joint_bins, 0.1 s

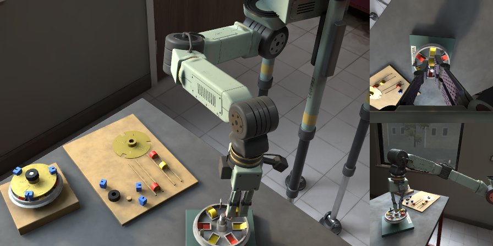R joints -20 107 -81 72 -80 103 -69, 556 501 950, 6 1 -100, 29 96 3, 13. Torso joints 574. Base. Camera 889 1048 1780, -27 -68 -68, -93 37 0

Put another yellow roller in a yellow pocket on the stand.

127 125 128 125 130 128 129 1 128 128 128 128
